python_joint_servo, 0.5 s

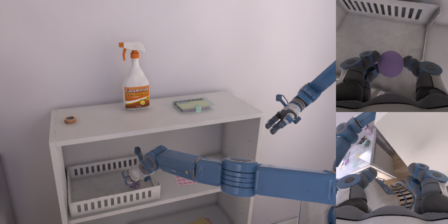R joints 5 -6 -35 141 51 58 -9, 312 -209 990, 44 76 -48, 52 -65 -56, 57, tips 0 -40 116, 15 39 118, -15 39 118. L joints 19 80 49 45 -65 32 78, 784 121 809, 63 -31 -71, -47 -88 -3, 40, tips 0 31 116, 15 -31 117, -15 -31 117. Torso joints 85. Camera 223 965 1482, 41 -83 -37, -90 -44 0
right.servo_j([0.081, -0.107, -0.605, 2.458, 0.895, 1.013, -0.160])
right.gripper.move(0.057)
right.move_thumb(0.000, -0.040, 0.116)
right.move_index(0.015, 0.039, 0.118)
right.move_middle(-0.015, 0.039, 0.118)
left.servo_j([0.336, 1.396, 0.857, 0.786, -1.131, 0.564, 1.360])
left.gripper.move(0.040)
left.move_thumb(0.000, 0.031, 0.116)
left.move_index(0.015, -0.031, 0.117)
left.move_middle(-0.015, -0.031, 0.117)
torso.move(0.085)

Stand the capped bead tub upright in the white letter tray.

right.servo_j([0.081, -0.105, -0.606, 2.457, 0.895, 1.014, -0.162])
left.servo_j([0.269, 1.469, 0.857, 0.619, -1.098, 0.675, 1.282])
left.gripper.move(0.025)
left.move_thumb(0.000, 0.027, 0.114)
left.move_index(0.015, -0.028, 0.116)
left.move_middle(-0.014, -0.026, 0.116)
